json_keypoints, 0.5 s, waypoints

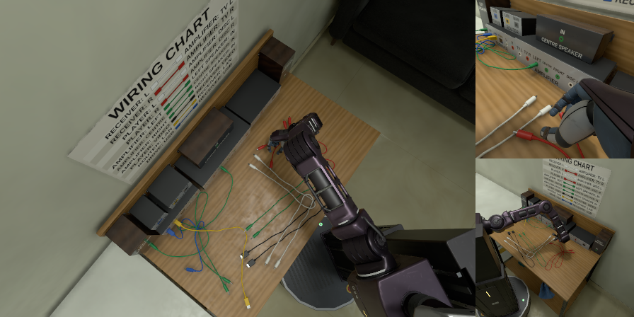R 124 -566 77, 32 39 -86, 77 -63 0, 10, tips 13 23 104, 13 55 106, 5 37 62, -8 34 56, -18 33 50. Base. Camera 379 -323 1240, -9 -23 -97, -93 38 0
{"arm": {"points": [85.7, -613.1, 181.1, 112.3, -556.9, 77.4, 135.4, -575.8, 77.3], "thumb": [12.5, 23.4, 104.4], "index": [12.9, 55.2, 105.7], "middle": [5.5, 36.6, 62.4], "ring": [-8.1, 33.7, 55.5], "little": [-18.0, 32.7, 50.3]}, "base": [0.0, 0.0, 0.000]}

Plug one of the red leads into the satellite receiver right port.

{"arm": {"points": [93.7, -619.3, 165.9, 110.2, -559.3, 62.2, 136.0, -573.8, 62.2], "thumb": [12.6, 23.2, 104.7], "index": [12.8, 55.4, 105.7], "middle": [4.7, 36.6, 61.9], "ring": [-8.1, 33.7, 54.7], "little": [-17.4, 32.7, 50.4]}, "base": [0.1, 0.0, 0.000]}
